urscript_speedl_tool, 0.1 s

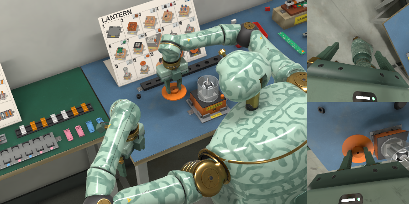R -17 1351 1424, 2 100 -1, 91 -1 42, 35. L -155 1254 1008, 0 100 0, 46 0 89, 110. Base. Camera 1471, -5 71 71, 100 7 0

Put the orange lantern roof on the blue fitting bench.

speedl(in_tool([0.032, -0.084, 0.221, 0.00, 0.00, 0.00]), a=5) # right
rq_move(183) # right
speedl(in_tool([0.000, 0.000, 0.000, 0.00, 0.00, 0.00]), a=5) # left
rq_move(0) # left
set_base([0.000, 0.000, 0.00])
